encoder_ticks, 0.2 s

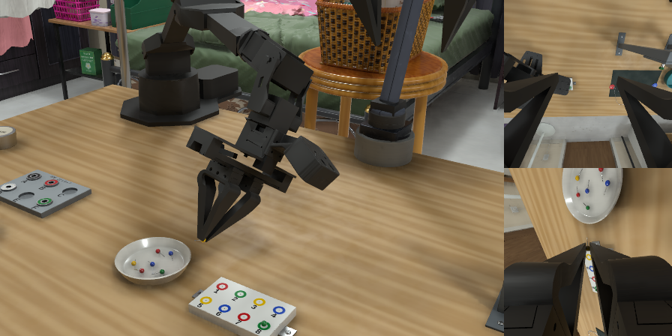R joints 60 55 40 -34 76 -15, 461 8 65, 56 -12 -82, -81 12 -57, 4. L joints 48 15 58 -1 110 50, 338 168 288, -3 4 -100, -5 100 5, 66. Camera 876 400 408, -71 -56 -42, -62 78 0
2734,2668,2499,1658,2917,1873,4,2591,2215,2710,2041,3300,2621,66

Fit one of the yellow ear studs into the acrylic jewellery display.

2750,2679,2496,1615,2891,2050,0,2590,2215,2709,2041,3301,2621,66
